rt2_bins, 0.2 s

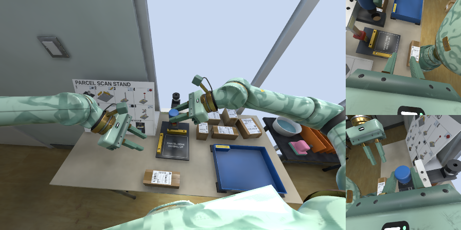R 410 -77 262, 24 80 -55, 96 -29 0, 37. L 345 55 221, -17 -62 -77, -96 29 -2, 35. Base. Head -12 49. Camera 134 -16 592, 64 -13 -76, -20 -98 0

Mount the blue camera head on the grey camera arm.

0 127 128 128 128 128 128 193 128 128 128 128 128 128 173 128 128 128 128 128
